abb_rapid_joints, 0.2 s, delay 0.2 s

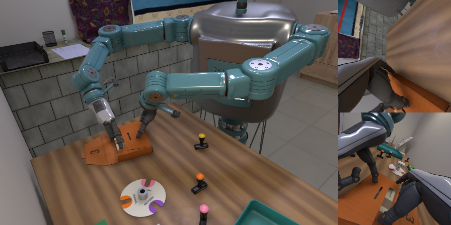R joints 97 55 -98 84 127 -44 -38, 577 -227 862, -10 26 -96, 63 76 14, 66, tips 16 -6 123, 15 106 124, 6 44 74. L joints 94 -13 -89 52 112 -65 -105, 492 -194 855, 34 -32 -89, 87 46 17, 54, tips 15 0 124, 15 -93 125, 6 -44 74. Torso joints 213. Base. Camera 1013 247 1339, -72 -45 -53, -51 86 -3
T_ROB_R: MoveAbsJ [97.1,55.3,-97.5,83.6,127.4,-44.4,-38.1], vmax, fine, tool0;
T_ROB_R: g_MoveTo 65.6;
T_ROB_R: Set_thumb [16.3,-5.9,122.7];
T_ROB_R: Set_index [15.1,105.5,123.7];
T_ROB_R: Set_middle [6.1,44.0,74.1];
T_ROB_L: MoveAbsJ [94.0,-13.3,-89.2,51.7,111.9,-65.4,-105.2], vmax, fine, tool0;
T_ROB_L: g_MoveTo 53.6;
T_ROB_L: Set_thumb [14.7,0.0,124.3];
T_ROB_L: Set_index [15.3,-93.3,125.3];
T_ROB_L: Set_middle [6.1,-43.8,74.1];
Set_torso [213.2];
Set_base [0.0,0.0,0.0];

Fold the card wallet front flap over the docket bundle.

T_ROB_R: MoveAbsJ [96.2,56.4,-97.0,84.1,127.9,-44.3,-39.4], vmax, fine, tool0;
T_ROB_R: g_MoveTo 66.0;
T_ROB_R: Set_thumb [12.8,-6.4,122.5];
T_ROB_R: Set_index [15.1,105.7,124.0];
T_ROB_R: Set_middle [6.1,44.0,74.3];
T_ROB_L: MoveAbsJ [93.7,-13.5,-89.1,51.0,112.1,-65.6,-105.6], vmax, fine, tool0;
T_ROB_L: g_MoveTo 52.1;
T_ROB_L: Set_thumb [17.7,-1.0,125.3];
T_ROB_L: Set_index [15.3,-93.4,125.3];
T_ROB_L: Set_middle [6.1,-43.8,74.5];
Set_base [0.0,0.1,0.0];
